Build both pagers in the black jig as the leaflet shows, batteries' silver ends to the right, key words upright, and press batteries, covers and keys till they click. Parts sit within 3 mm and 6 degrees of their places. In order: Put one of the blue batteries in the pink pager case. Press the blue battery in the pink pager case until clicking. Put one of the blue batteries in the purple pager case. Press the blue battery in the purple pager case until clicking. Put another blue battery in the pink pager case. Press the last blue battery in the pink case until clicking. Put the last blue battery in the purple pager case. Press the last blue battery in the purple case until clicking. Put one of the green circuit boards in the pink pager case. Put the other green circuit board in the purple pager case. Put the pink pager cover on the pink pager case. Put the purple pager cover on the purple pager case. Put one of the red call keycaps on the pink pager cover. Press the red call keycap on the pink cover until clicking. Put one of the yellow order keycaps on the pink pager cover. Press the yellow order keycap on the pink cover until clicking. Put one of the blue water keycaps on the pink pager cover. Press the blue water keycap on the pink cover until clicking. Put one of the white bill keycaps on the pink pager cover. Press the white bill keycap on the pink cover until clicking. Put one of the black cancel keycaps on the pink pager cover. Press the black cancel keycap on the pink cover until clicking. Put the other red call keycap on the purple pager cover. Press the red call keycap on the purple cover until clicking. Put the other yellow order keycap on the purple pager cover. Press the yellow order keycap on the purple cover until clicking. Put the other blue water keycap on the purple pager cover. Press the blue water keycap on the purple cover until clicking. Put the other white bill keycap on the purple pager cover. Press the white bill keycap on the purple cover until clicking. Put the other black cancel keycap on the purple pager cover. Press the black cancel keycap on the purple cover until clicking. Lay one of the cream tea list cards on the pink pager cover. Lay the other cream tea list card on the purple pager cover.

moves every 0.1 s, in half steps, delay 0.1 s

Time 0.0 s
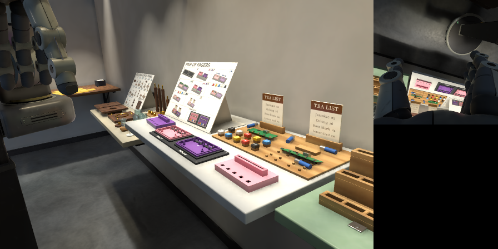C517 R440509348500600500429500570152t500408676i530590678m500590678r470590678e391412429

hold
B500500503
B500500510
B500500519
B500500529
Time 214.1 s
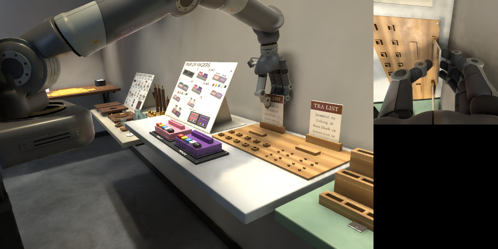C517 R572555483509599505587489548016t500479676i530519678m500518678r470519678e493468415

Rt500504500m500494500r500494500
Rt500504500i500495500m500494500r500494500
Rt500504500i500495500m500494500r500494500
Rt500504500i500495500m500494500r500494500
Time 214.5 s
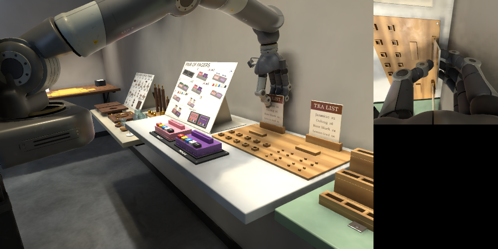C517 R572555483509599505587489548006t500483676i530514678m500513678r470513678e493468415

Rt500504500i500495500m500499499
Rt500499500i500499500m500498499r500498499
Rt500502499m500497499r500498499
Ri500499499
R500488500t500503499
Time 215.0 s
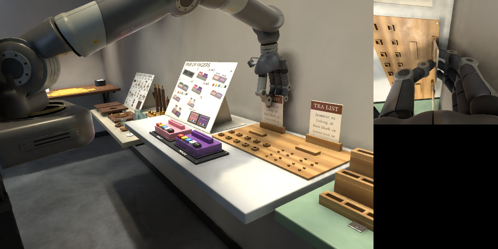C517 R572555483509599505587489548001t500485676i530510679m500510678r470510679e493468416

R500466500r500498499
R498446499
R495438497m500498499
R485436490
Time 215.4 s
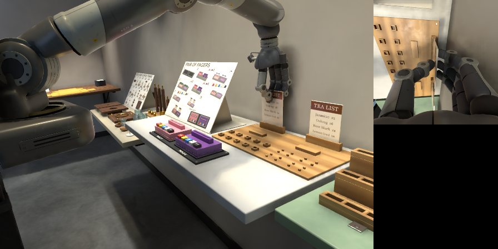C517 R572549483509599505587489548001t500485676i530510678m500509679r470509678e492466416

R467434480e479448469
R440440478e470432452
R414458483e460424449
R397478496e454428457
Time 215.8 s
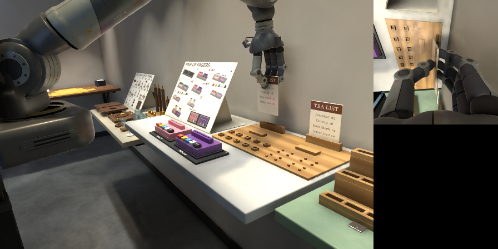C517 R565535480510599505587489548001t500485676i530510678m500509679r470509678e486454409

R391492506e454438469
R391496510499500502500e454446478
R393498512
R393498512
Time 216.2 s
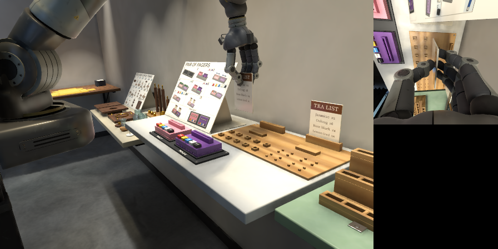C517 R542532480510599505587489548001t500485676i530510678m500509679r470509678e476439401

R392500514
R392500514
R394498514e455464496
R393498512e456468498
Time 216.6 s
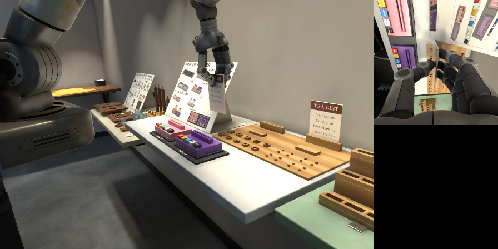C517 R518532483510599505587489548001t500485676i530510678m500509679r470509678e464429400

R391500512498498501500e452470501
R391500512
R394498514
R404498519
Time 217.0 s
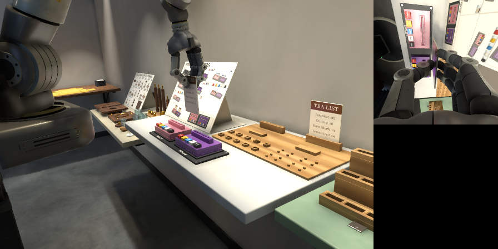C517 R494532486510599504586489549001t500485676i530510678m500509679r470509678e453422400

R417500530
R454512534
R504532530
R528542519
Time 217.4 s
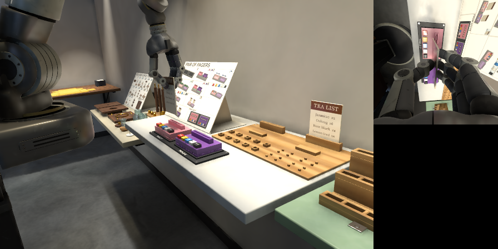C517 R477533491510599504586489549000t500485676i530510678m500509679r470509678e447419404

R519538509e539522512
R503524503
R500510500
R501504498
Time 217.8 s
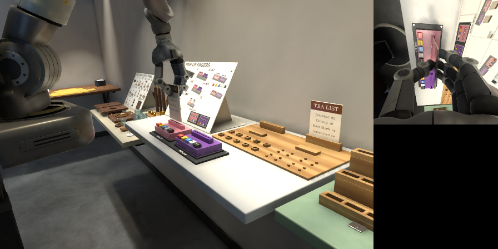C517 R480541494509599504587490549001t500485676i530510678m500509679r470509678e455424407

hold
hold
hold
hold
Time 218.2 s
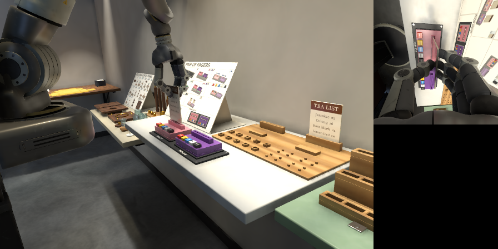C517 R480541494509599504586490549001t500485676i530510678m500509679r470509678e455424407

R502500499502500501500
R504500499504498501500
R504508499502498501500
R500518500
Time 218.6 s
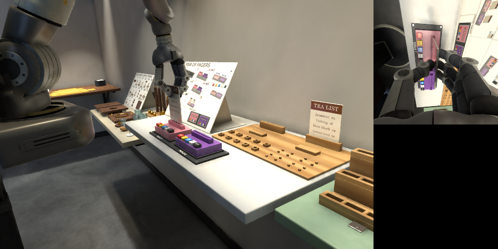C517 R481542494509599506586489549001t500485676i530510678m500509679r470509678e456424406

R501520502
R500516500
R500510500
hold
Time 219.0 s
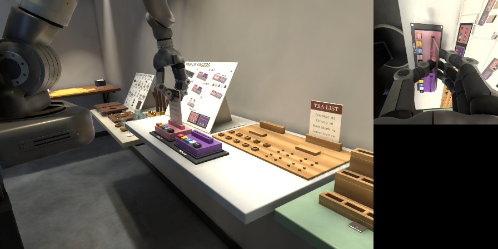C517 R481545494508599506586490550001t500485676i530510678m500509679r470509678e458425407

hold
hold
R499504498r500499500
R500510500t500502499r500499500
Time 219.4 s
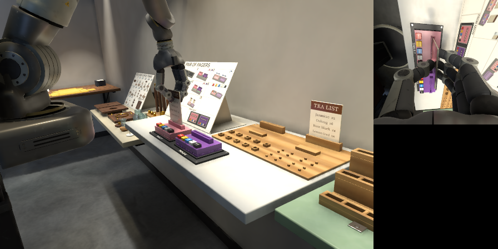C517 R481546494509599506586490550000t500485676i530510678m500509679r470509678e458425408

R500508500i500500499r500499500
R500504500m500499499r500500499
Rt500501500
hold
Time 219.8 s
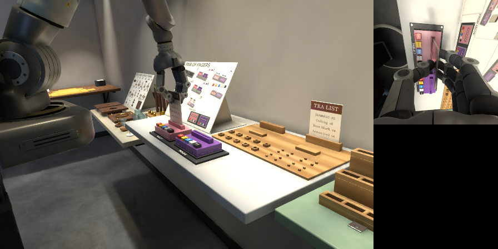C517 R481547494509599506586490550001t500486676i530510677m500509678r470510678e458426408

Ri500500501r500499500
hold
Rt500499500i500501500m500501500r500501500
Ri500501500
hold
Rt500499500i500501500m500501500
Rr500501500
hold
Rt500499500i500501500m500501500
Rr500501500
hold
Rt500499500i500501500m500501500
Rr500501500
hold
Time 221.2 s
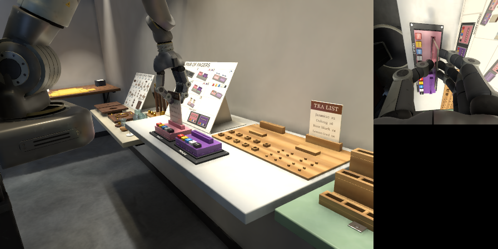C517 R481548494509599506586490550006t500483676i530513678m500512678r470512678e459426408

Rt500499500i500501500m500501500
R500496500t500497500i500505500m500506500r500506500
R500472500
R500446500t500497500
R499430498e471480479
R499426498i500501500e471480477
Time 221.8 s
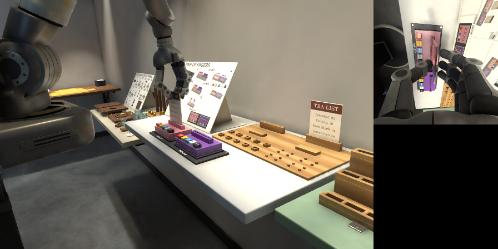C517 R481542494509599506586489550014t500480676i530517678m500517678r470517678e455424407

R508424491
R516422483
R527422465498500499500
R540424451
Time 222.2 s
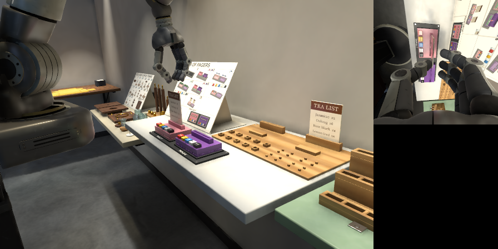C517 R483525492509599506586489550016t500479676i530518678m500518678r470518678e447419401

R553430443496502499500e465486473
R564438438495502497500e476492476
R576454439495502497500
R585470440495500497500
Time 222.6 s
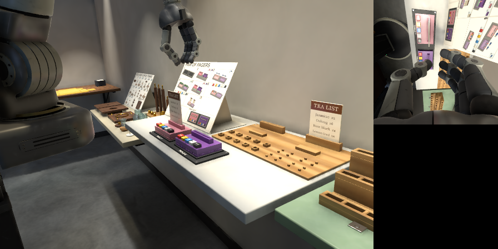C517 R494509480511599504586488549016t500479676i530518678m500518678r470518678e438415395

R595484446495500497500
R600494449495502497500
R600498451495502497500e554524487
R598500451495500495500e556526486
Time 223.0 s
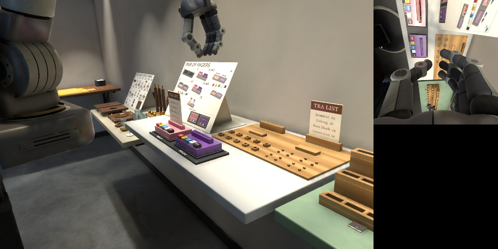C517 R514505468512599501586489549016t500479676i530518678m500518678r470518678e444417392

R600502451
R601502453496502495500
R599500453496502495500
R597500454496500495500
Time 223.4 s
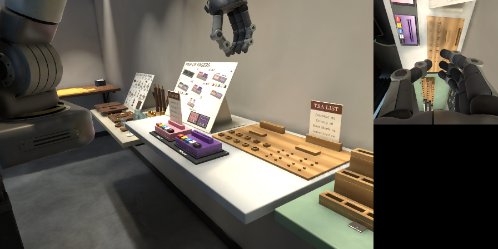C517 R536505457514599498586488549016t500479676i530518678m500518678r470518678e456423389

R599504453496500495500e554540499
R600512457496502495500e559546502
R601524461497502497500
R599534468497500497500
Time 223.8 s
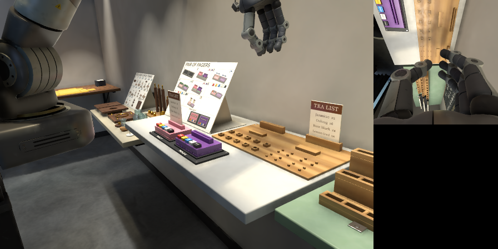C517 R558506447517598496587487548016t500479676i530518678m500518678r470518678e468432390

R595548475496500495500
R590558481496500495500
R585562484
R580564488499500496500
